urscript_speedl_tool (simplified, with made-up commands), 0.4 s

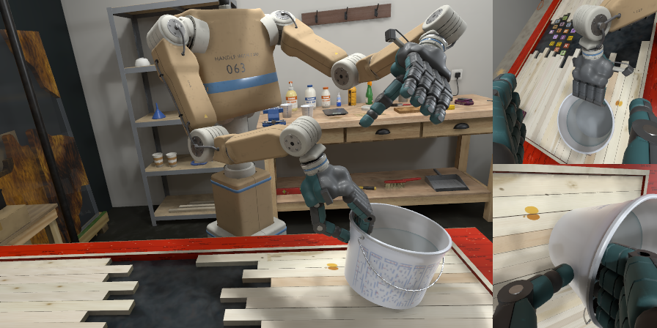R 207 437 709, 39 92 -6, 90 -40 -16, 8, tips 0 -15 176, 43 19 183, 14 19 183, -14 19 183, -43 19 183. L 321 165 763, -62 64 -45, -29 35 89, 156, tips 0 97 180, 43 -93 183, 14 -93 183, -14 -93 183, -43 -93 183. Camera 595, -3 32 95, 100 10 0

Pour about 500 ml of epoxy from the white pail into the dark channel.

right: speedl(in_tool([-0.001, 0.027, -0.016, 0.06, 0.00, -0.02]), a=5)
right: rq_move(255)
right: set_thumb([0.000, 0.000, 0.000])
right: set_index([0.000, -0.005, -0.002])
right: set_middle([0.000, 0.000, 0.000])
right: set_ring([0.000, 0.000, 0.000])
right: set_little([0.000, -0.005, -0.002])
left: speedl(in_tool([0.000, 0.000, 0.000, 0.00, 0.00, 0.00]), a=5)
left: rq_move(0)
left: set_thumb([0.000, 0.000, 0.000])
left: set_index([0.000, 0.000, 0.000])
left: set_middle([0.000, 0.000, 0.000])
left: set_ring([0.000, 0.000, 0.000])
left: set_little([0.000, 0.000, 0.000])
